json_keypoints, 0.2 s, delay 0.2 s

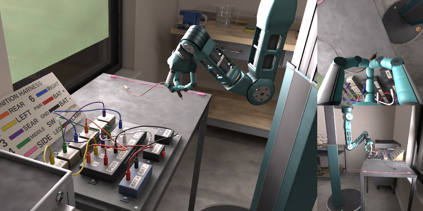R 309 -110 940, 3 -20 -98, -12 97 -20, 0, tips 0 -10 137, 5 3 136, -9 5 138. Base. Camera 494 888 1397, -11 -88 -46, -99 9 6
{"arm": {"points": [306.1, -85.6, 1057.6, 310.4, -119.8, 942.3, 307.9, -100.1, 938.1], "thumb": [0.0, -9.7, 137.4], "index": [4.6, 2.6, 135.9], "middle": [-8.9, 5.2, 137.5]}, "base": [0.0, 0.0, 0.000]}

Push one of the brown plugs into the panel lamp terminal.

{"arm": {"points": [315.8, 2.4, 1046.8, 360.0, -29.6, 939.4, 357.3, -10.4, 934.5], "thumb": [0.0, 3.3, 127.3], "index": [-10.3, -5.3, 122.8], "middle": [7.0, -3.8, 122.4]}, "base": [0.2, 0.0, 0.000]}
